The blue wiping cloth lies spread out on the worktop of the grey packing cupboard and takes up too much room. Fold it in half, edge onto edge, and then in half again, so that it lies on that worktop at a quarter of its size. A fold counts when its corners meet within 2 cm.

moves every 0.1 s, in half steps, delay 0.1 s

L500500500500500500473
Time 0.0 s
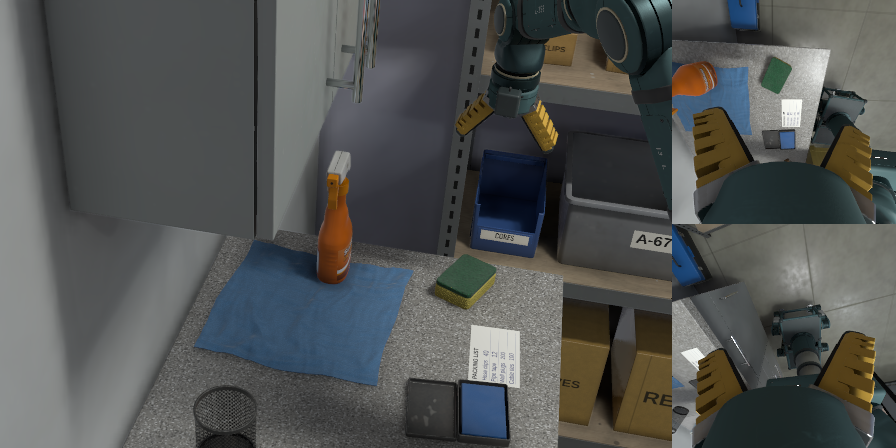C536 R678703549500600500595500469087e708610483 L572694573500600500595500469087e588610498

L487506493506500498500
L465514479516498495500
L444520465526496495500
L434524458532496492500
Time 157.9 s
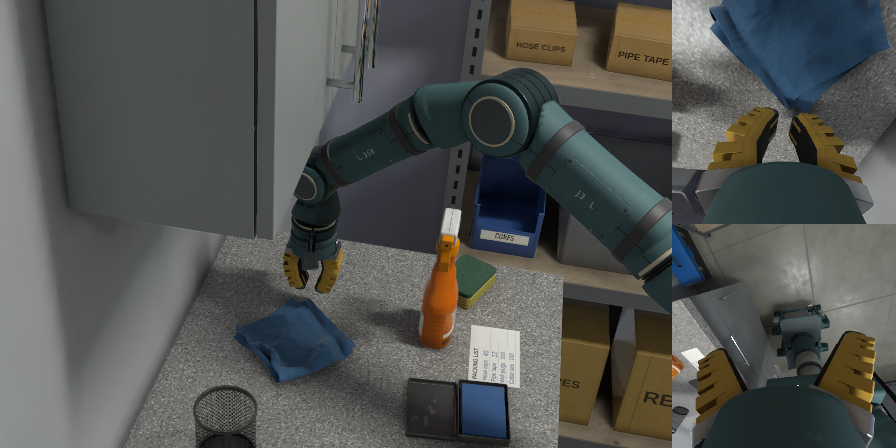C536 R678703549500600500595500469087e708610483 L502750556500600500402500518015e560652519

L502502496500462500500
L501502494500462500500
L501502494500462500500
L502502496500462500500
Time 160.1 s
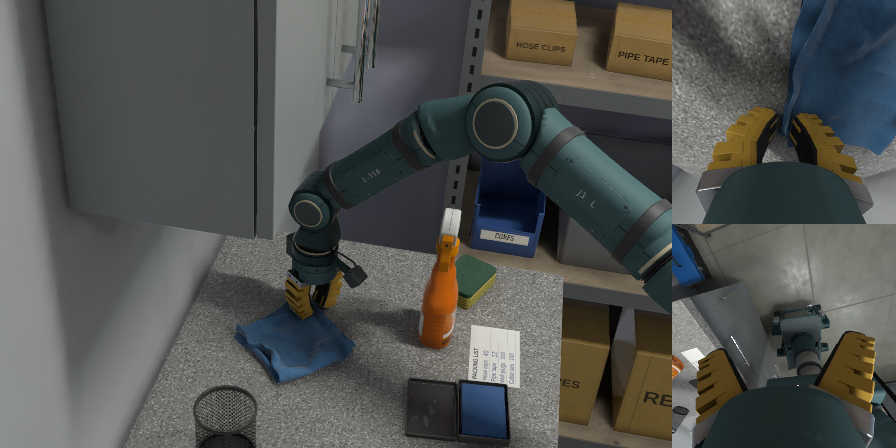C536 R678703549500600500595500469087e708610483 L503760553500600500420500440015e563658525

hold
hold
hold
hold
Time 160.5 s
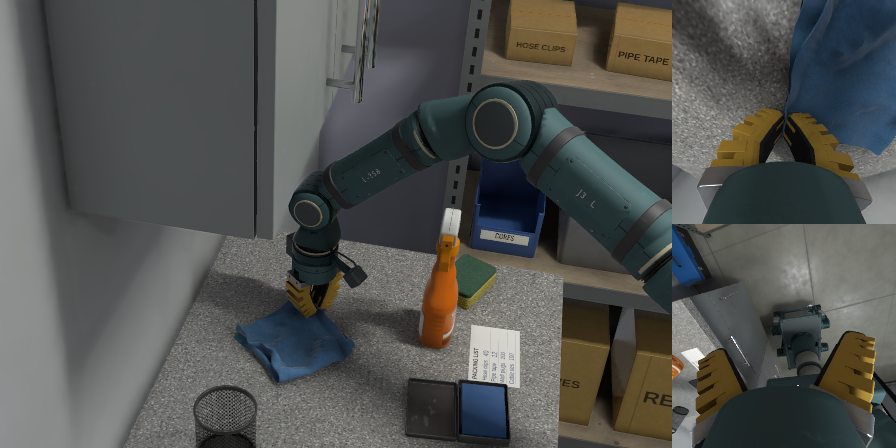C536 R678703549500600500595500469087e708610483 L503760553500600500420500440000e563658525

hold
hold
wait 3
L495496504
L492494506
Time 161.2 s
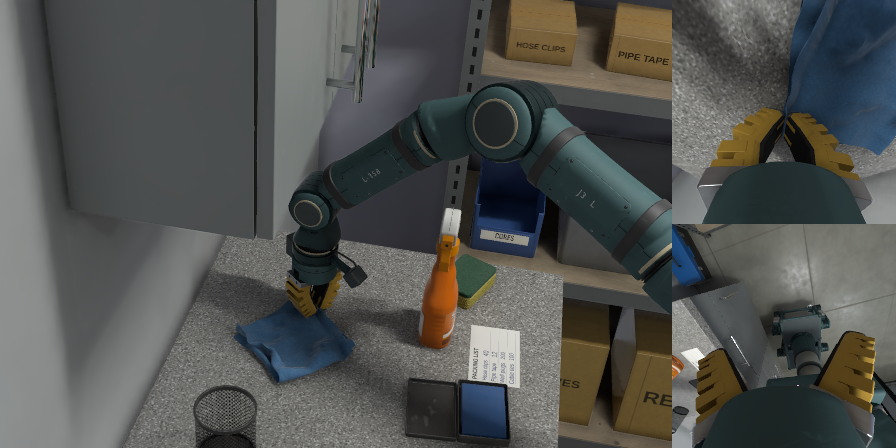C536 R678703549500600500595500469087e708610483 L503760553500600500420500440000e563658525

L487496510
L487500513
L487500513
L487500513
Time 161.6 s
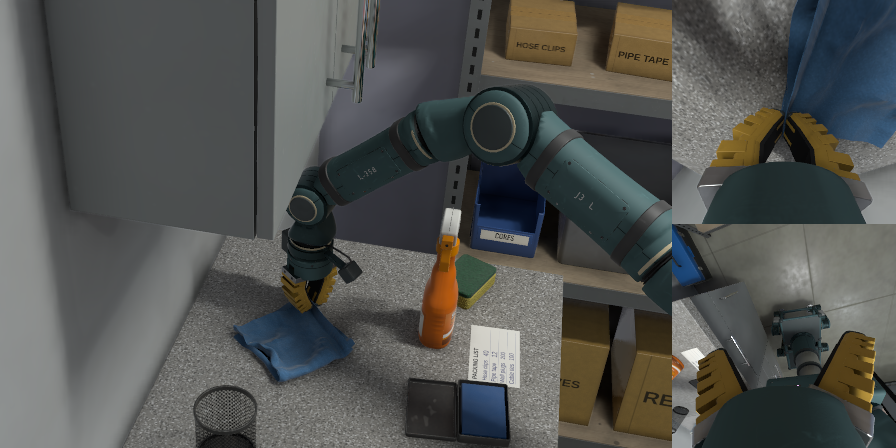C536 R678703549500600500595500469087e708610483 L501759555500600500420500440000e562660525

L487500510
L491502507
L494502505
hold
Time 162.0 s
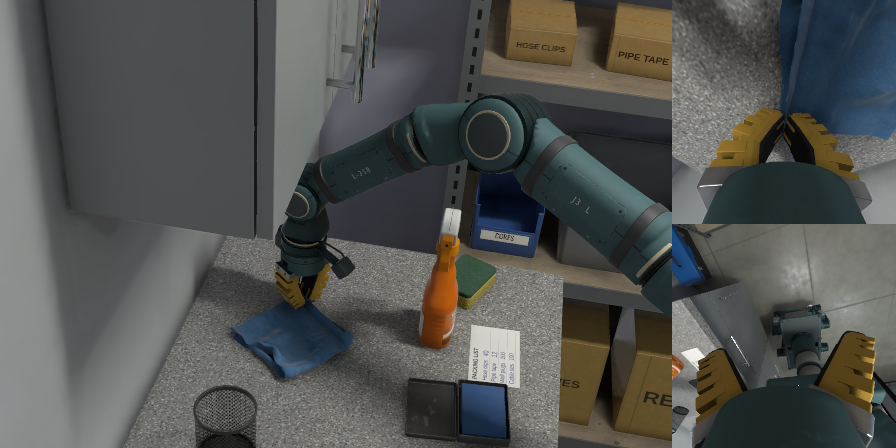C536 R678703549500600500595500469087e708610483 L498759557500600500420500440000e561663525

L498498501
hold
hold
hold
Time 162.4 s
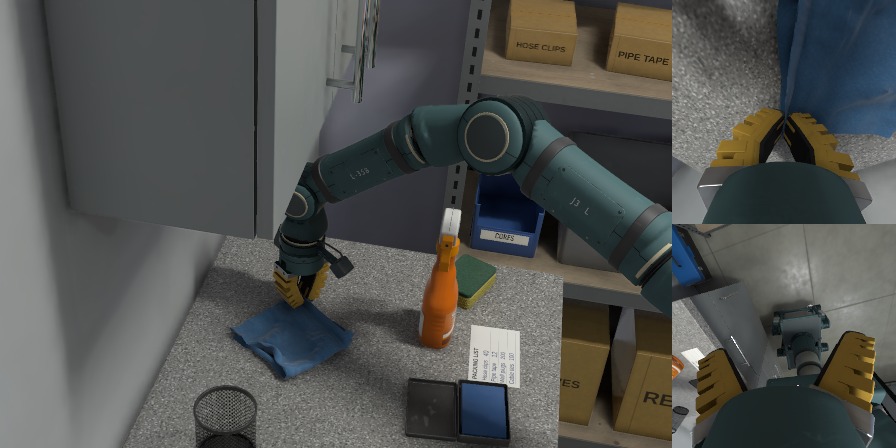C536 R678703549500600500595500469087e708610483 L498759557500600500420500440000e561664525

hold
hold
hold
hold
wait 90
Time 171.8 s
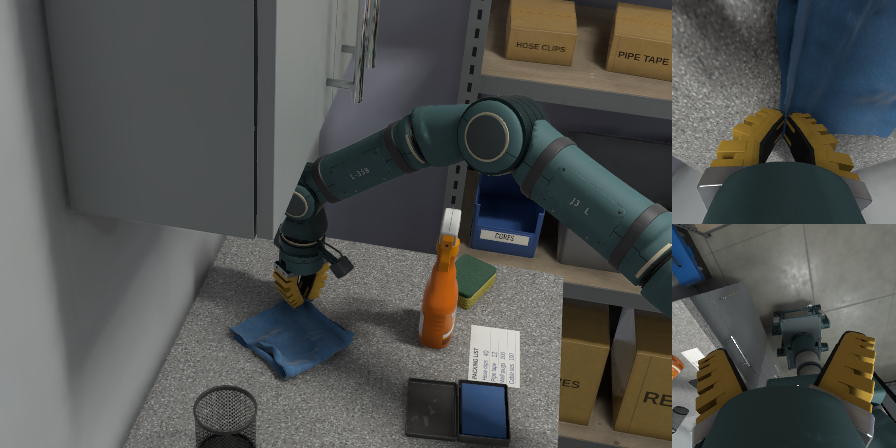C536 R678703549500600500595500469087e708610483 L498759558500600500420500440000e561664525

hold
hold
hold
hold
L500500500500500500533
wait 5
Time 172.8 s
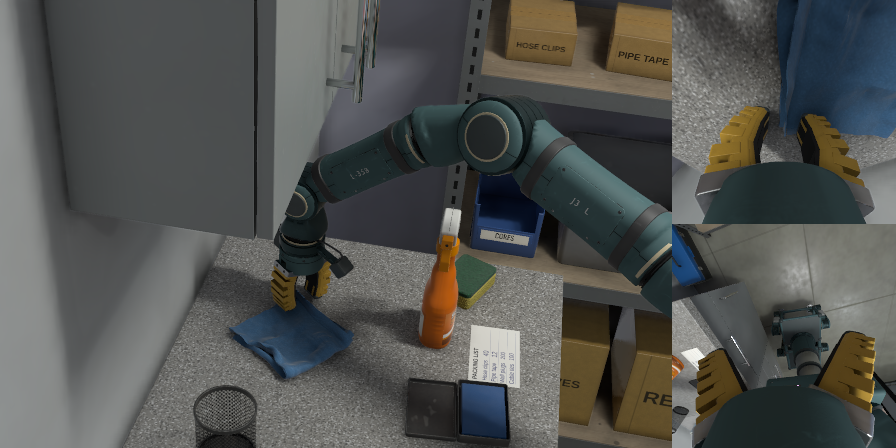C536 R678703549500600500595500469087e708610483 L498759558500600500420500440035e561664525

hold
L500490497
L503480495
L504474492
L504480492
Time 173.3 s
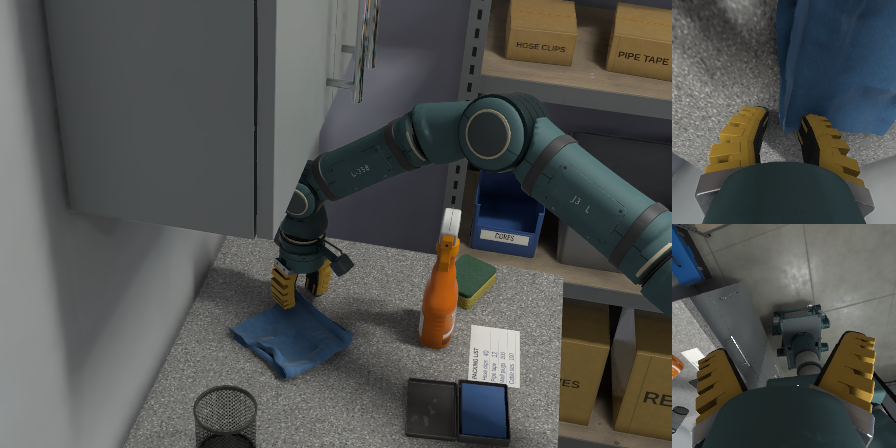C536 R678703549500600500595500469087e708610483 L498757557500600500420500440035e561662525

L500488497
L500496500
hold
hold
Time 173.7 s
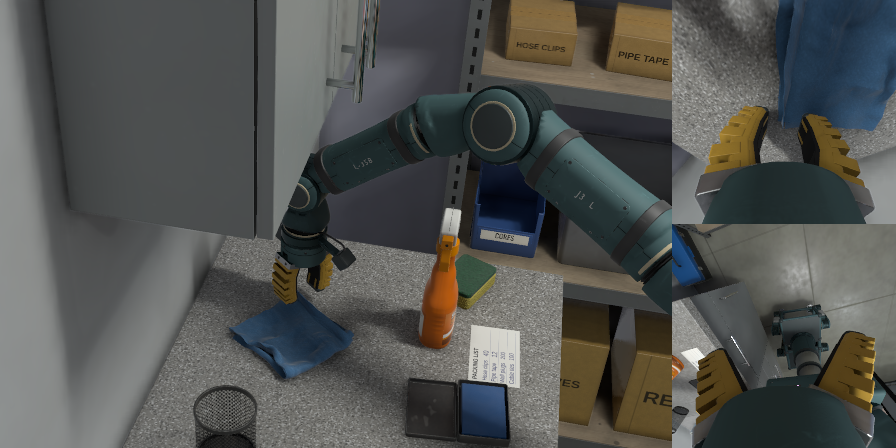C536 R678703549500600500595500469087e708610483 L499754556500600500420500440035e562659525

L489498499502504499492
L476496496504508499500
L468496495507510499500
L468498495507512499500
L466500496507512499500
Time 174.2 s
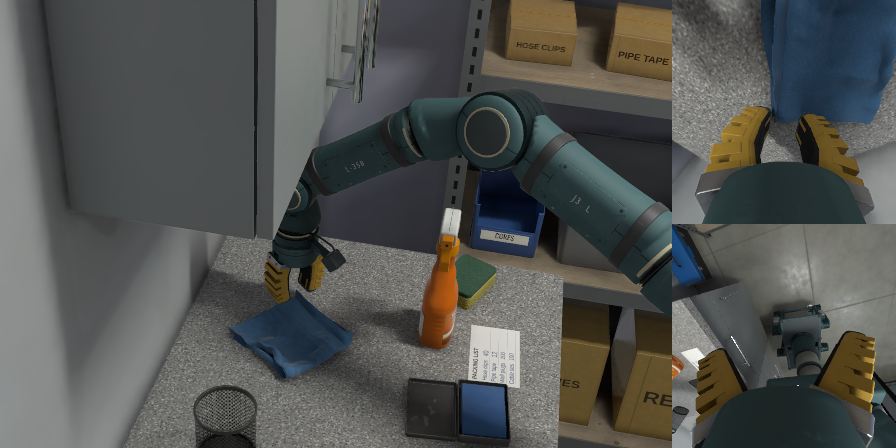C536 R678703549500600500595500469087e708610483 L495753556500600503417502444029e559660523

L467502500507512499500
L471510505
L481518508
L495520509
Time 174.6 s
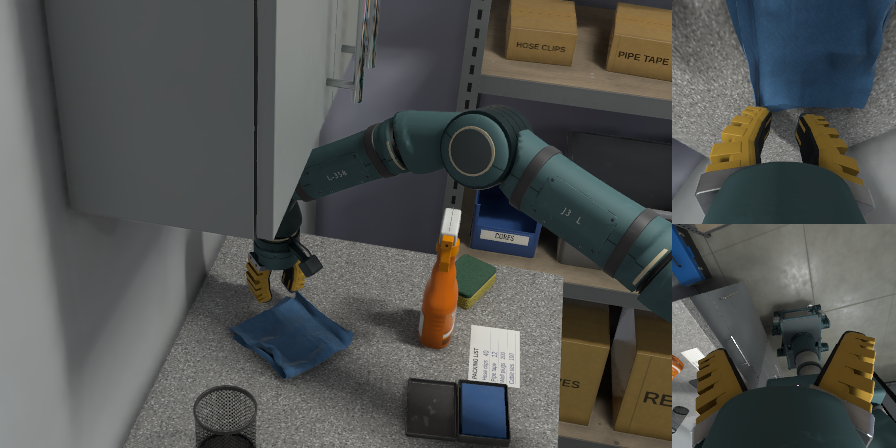C536 R678703549500600500595500469087e708610483 L488754555501600507413505450029e555666520

L507520509
L514516512
L517514512
L512514508
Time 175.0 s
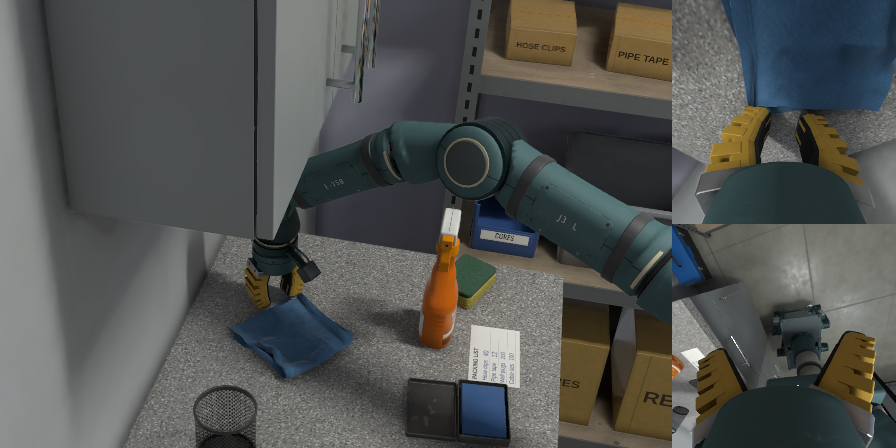C536 R678703549500600500595500469087e708610483 L489758557501600507413505450029e554670521

L508516504
L503514500
L500510500
L500506500500500500496
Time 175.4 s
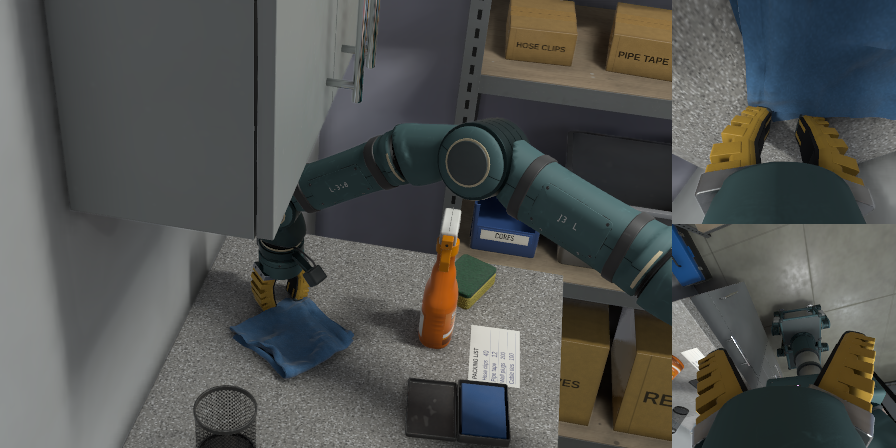C536 R678703549500600500595500469087e708610483 L490761559501600507413504450029e555671522

L501506502500500500490
L502506503
L505506503
L505506503
